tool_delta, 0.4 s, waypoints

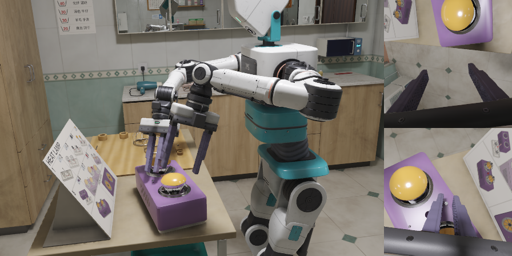R -150 483 1098, -19 83 -52, -94 0 34, 19. L -48 403 926, -31 94 -17, 89 35 29, 85. Base. Camera 625, -1 30 95, 100 4 0

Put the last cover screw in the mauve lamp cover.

R484531407482497533500 L500500500 B500500500
